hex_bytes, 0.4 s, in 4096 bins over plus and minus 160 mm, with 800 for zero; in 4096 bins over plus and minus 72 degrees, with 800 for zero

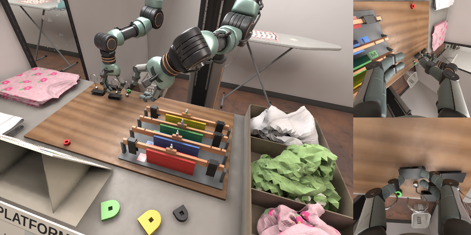R -282 515 803, 0 100 -1, -99 0 14, 32, tips 0 -25 145, 12 24 147, -12 24 147. L -95 316 511, -60 71 37, -60 -71 37, 32, tips 0 25 146, 12 -24 147, -12 -24 147. Base. Camera 1397, 4 64 76, 100 -6 0

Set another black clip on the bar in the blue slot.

7FA7FE8BA8027F980BBF9800800800800800800800800800800800800800800800C04800800800800800800800800800800800800
